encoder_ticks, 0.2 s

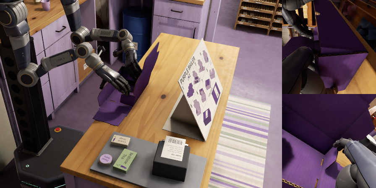R joints -5 10 -14 105 -16 -71 24, 512 -119 963, 17 -1 -98, 98 -9 17, 96, tips 13 -28 114, 21 122 114, 5 123 115, -13 123 111, -28 116 93. L joints 22 16 -28 85 56 -57 -112, 569 75 943, 73 -11 -67, 3 99 -12, 42, tips 13 -22 123, 19 -82 125, 3 -75 125, -12 -73 122, -27 -75 109. Torso joints 687. Base. Camera 983 -1215 1810, -24 77 -59, 94 33 4
1993,2157,1888,3238,1860,1246,2324,96,13,-28,114,21,122,114,5,123,115,-13,123,111,-28,116,93,2298,2231,1733,3013,2680,1405,777,42,13,-22,123,19,-82,125,3,-75,125,-12,-73,122,-27,-75,109,687,0,0,2048

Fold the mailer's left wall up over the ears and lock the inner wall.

1992,2142,1887,3246,1855,1253,2326,96,15,-28,113,21,122,114,4,122,115,-13,123,111,-29,119,91,2298,2231,1733,3013,2680,1405,777,38,14,-25,123,19,-80,125,3,-75,125,-12,-74,122,-27,-75,109,687,0,0,2048
